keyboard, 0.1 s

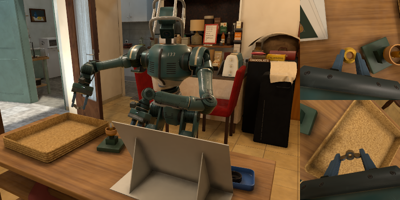R -403 419 1317, -21 88 -42, -90 -34 -26, 51. L -94 496 1096, -38 86 -34, -67 0 74, 29. Base. Camera 598, -1 28 96, 100 2 0

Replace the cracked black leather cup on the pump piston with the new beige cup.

R> x10 L> a8 r19 w5 e1 x28
